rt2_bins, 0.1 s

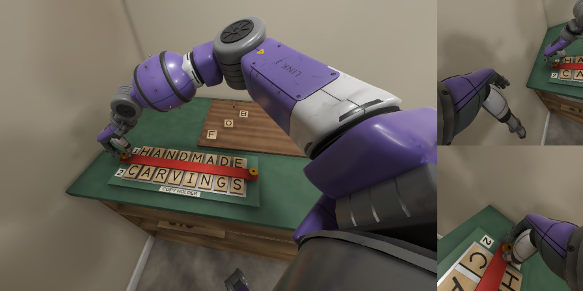R 610 -8 59, -1 1 -100, 70 71 0, 18, tips 15 28 125, 24 60 126, 6 63 125, -10 43 56. L 444 221 247, 0 0 -100, -100 0 0, 96, tips 15 12 123, 21 -106 124, 4 -106 125, -13 -107 122. Base. Head -40 47. Camera 152 -52 447, 52 -44 -73, -64 -76 0

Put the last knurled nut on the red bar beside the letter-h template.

0 127 128 128 126 129 99 246 128 128 128 128 128 128 128 128 128 128 128 128 128 128 128 128 128 128 0 128 128 128 128 128 128 128 128 128 128 128 128 128 128 128 128 128
